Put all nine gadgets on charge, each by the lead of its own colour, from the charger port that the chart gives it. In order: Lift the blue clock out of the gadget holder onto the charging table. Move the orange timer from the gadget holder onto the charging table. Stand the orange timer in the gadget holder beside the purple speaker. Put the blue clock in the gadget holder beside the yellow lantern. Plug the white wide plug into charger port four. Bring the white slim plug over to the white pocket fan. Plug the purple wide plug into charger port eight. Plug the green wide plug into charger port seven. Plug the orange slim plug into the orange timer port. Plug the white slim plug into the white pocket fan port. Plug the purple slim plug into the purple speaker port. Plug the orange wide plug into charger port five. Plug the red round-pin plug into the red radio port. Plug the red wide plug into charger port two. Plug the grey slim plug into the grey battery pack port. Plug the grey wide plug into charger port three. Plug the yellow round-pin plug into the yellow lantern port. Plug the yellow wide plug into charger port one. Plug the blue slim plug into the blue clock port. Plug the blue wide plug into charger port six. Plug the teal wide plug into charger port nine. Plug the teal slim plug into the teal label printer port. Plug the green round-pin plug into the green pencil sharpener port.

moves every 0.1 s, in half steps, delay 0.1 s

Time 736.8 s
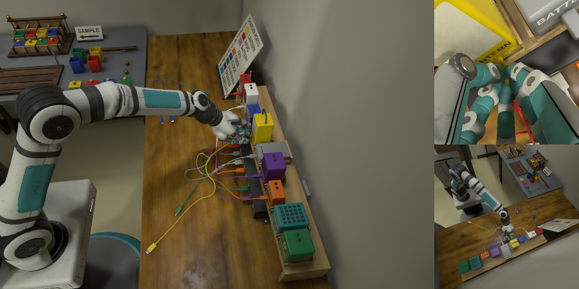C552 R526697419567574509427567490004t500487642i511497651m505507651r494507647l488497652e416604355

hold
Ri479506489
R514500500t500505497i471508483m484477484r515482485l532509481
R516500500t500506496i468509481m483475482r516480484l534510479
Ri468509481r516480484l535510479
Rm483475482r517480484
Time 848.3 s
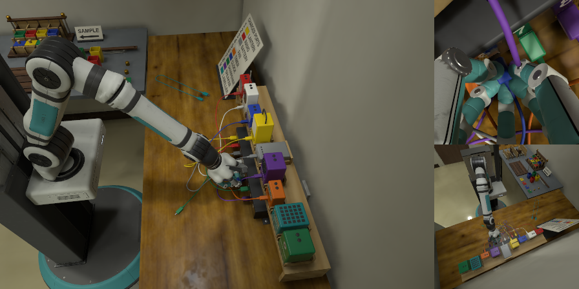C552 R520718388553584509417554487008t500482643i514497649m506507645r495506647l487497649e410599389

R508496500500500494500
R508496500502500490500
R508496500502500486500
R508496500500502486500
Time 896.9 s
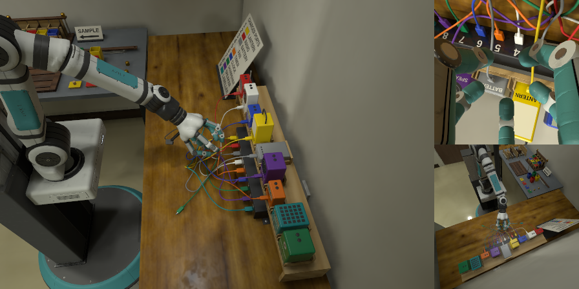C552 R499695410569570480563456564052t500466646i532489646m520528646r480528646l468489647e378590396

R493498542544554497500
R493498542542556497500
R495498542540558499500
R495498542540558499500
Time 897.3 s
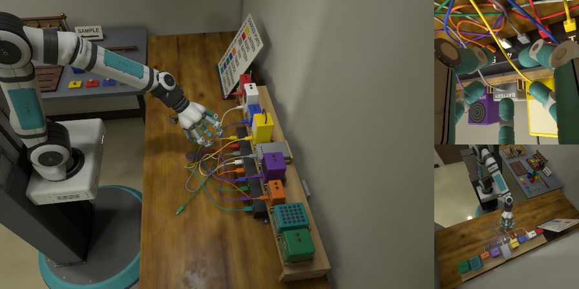C552 R497695420561576475579441516052t500466646i532489646m520528646r480528646l468489647e383590399

R495498542540558499500
R495498542538558501500
R495498542538558503500
R495498542538560503500
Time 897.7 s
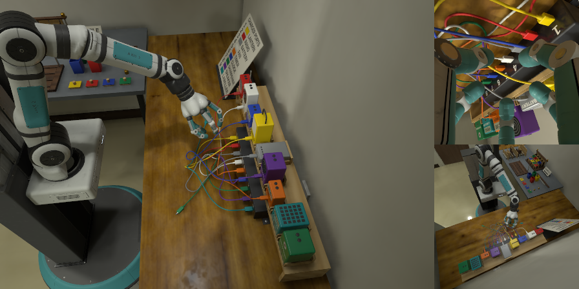C552 R496695429549583474575445463052t500466646i532489646m520528646r480528646l468489647e388592403

R495496544536560505500
R495498544534560507500
R495500546532562509500
R493500548532562509500
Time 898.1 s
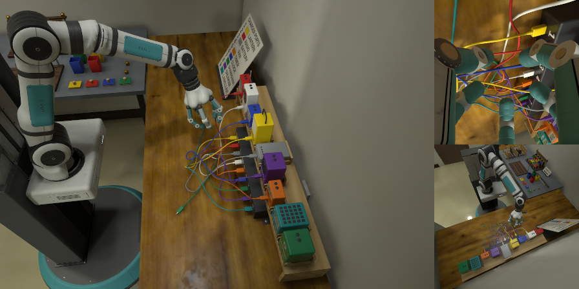C552 R494695440533592477549463421052t500466646i532489646m520528646r480528646l468489647e394594407

R493500552530562511500
R493502554530562515500
R493516558528562519500
R493530558523560523500
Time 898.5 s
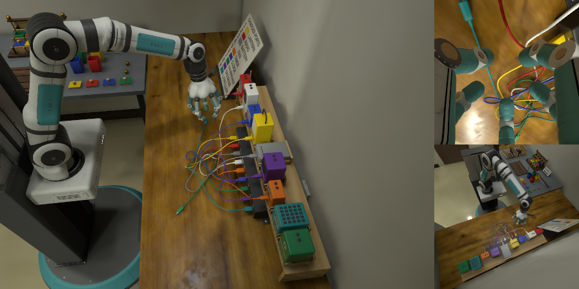C552 R492697452514598487507485401052t500466646i532489646m520528646r480528646l468489647e402598412

R493538548517548522500
R493542532510530516500
R496530516504514508500
hold
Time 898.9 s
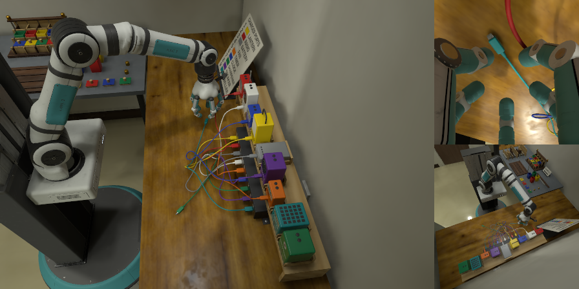C552 R491706461498600493483492402052t500466646i532489646m520528646r480528646l468489647e411604417

hold
hold
hold
R496522498504504496500t500502500i498501500m499498500r501499500l502501500
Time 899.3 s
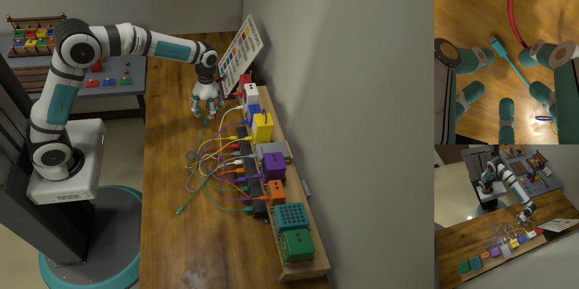C552 R491706461498600493483493402052t500466646i532489646m520528646r480528646l468489647e411604417

R494546498506508492500t500505500i496502500m497496500r503496500l504502500
R494548496r505493500l504502500
R496538498502502498500t500505500i496501500m497496500r502497500l505502500
R498526498t500505500i496501500m497496500r503496500l505501500
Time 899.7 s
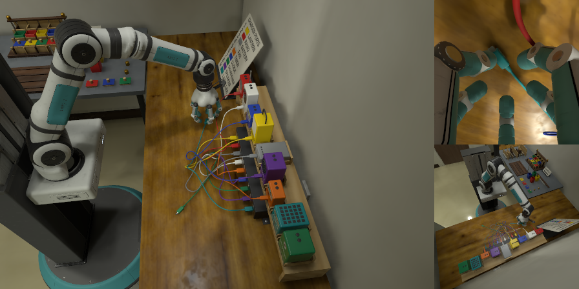C552 R490715461502600496479496402042t500471646i528491646m517524647r483523646l472491647e412604418

R498516496i496501500m497496500l504501500
R498508498t500507497i490503496m494491496r507491496l510503496
R498506498t500501500i499500500m499499500r500499500l501500500
R498506498t500502500i497501499m498497499r502497499l504501499
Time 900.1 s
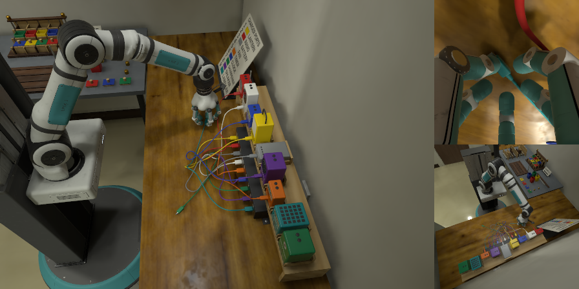C552 R490718461502600496479496402028t500477645i521493645m513517645r488517645l480493645e413605418

R498506498t500509496i488504494m493490494r507491494l512504494
Rt500501500i499500500m499499500r501500500l501500500
Rt500496502i504499503m503504503r497504503l495498503
R500498498l491497504
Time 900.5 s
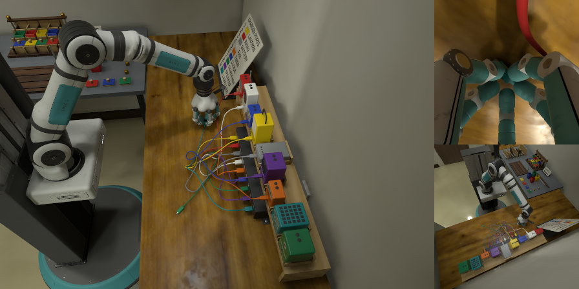C552 R490719461502600496479496402024t500479645i519494644m511515645r489516644l482494645e413605418

Rm503505502
hold
R498498498
R498500498
R498502498i501500500
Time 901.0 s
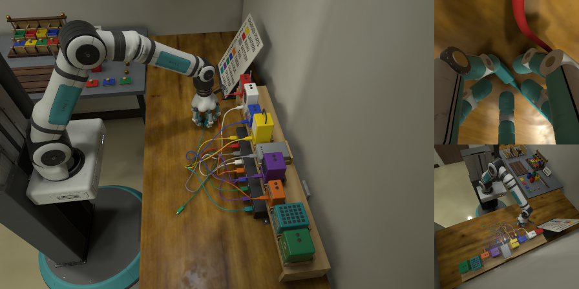C552 R490720461502600496479496402033t500475647i523493647m514520647r486520647l477492646e413605419

hold
hold
hold
R498500498
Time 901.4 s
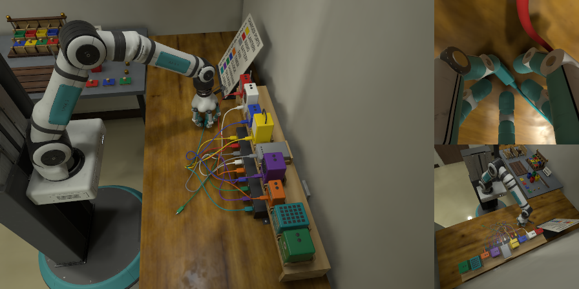C552 R490720461502600496479496402033t500475647i524493647m514520647r486520647l477492646e413605419

R498502498
hold
hold
R498492498
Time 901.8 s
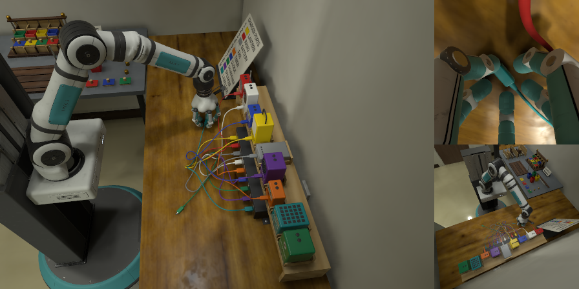C552 R490720461502600496479497402033t500475647i524493647m514520647r486520647l477492646e413605419

R498484498
R500478498
R500478498
R500486498
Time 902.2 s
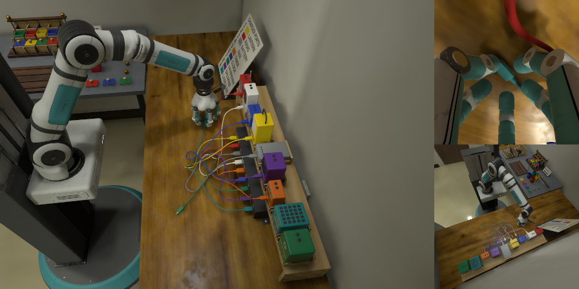C552 R490717461502600496479496402033t500475647i524493647m514520647r486520647l477492646e412604418

hold
hold
R498498500
R498498498
R496500492
